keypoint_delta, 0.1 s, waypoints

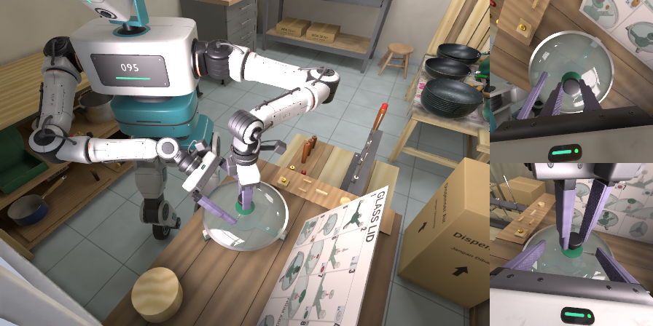R -12 636 471, 77 55 -31, -37 0 -93, 128. L 0 612 464, 0 100 0, 20 0 -98, 41. Base. Camera 716, 0 71 71, 100 0 0

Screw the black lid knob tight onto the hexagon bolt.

R500507497495506504497505503 L501501499453501517548501485 B500500500
